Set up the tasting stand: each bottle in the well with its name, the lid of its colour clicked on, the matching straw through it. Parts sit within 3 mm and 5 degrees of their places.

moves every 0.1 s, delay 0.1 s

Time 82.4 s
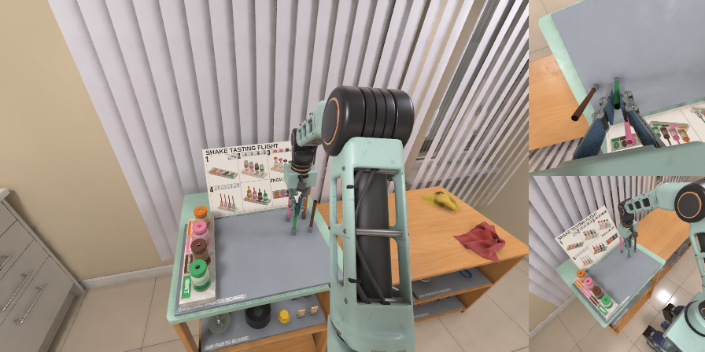C535 R526639397500600500401499485011e530527320

hold
hold
R500499500
R500491500
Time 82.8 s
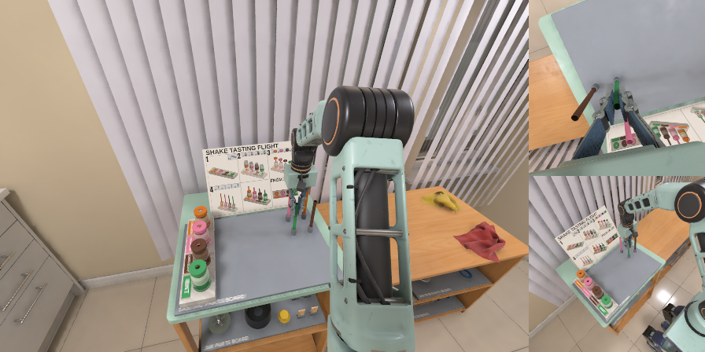C535 R526639397500600500401499485010e530527320

R500482500
R500474500
R500473500
R500483500
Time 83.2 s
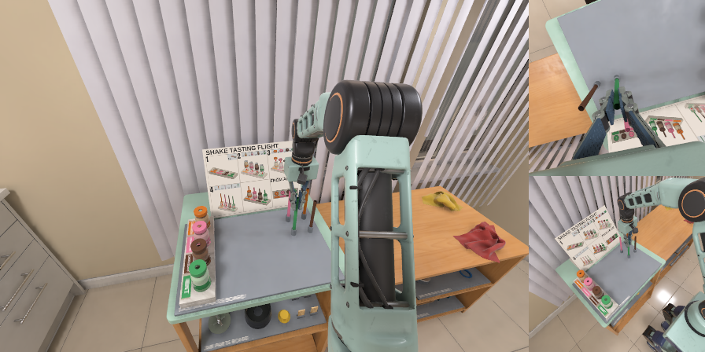C535 R526629397500600500401500485010e530524317

R500494500
hold
hold
R494489496
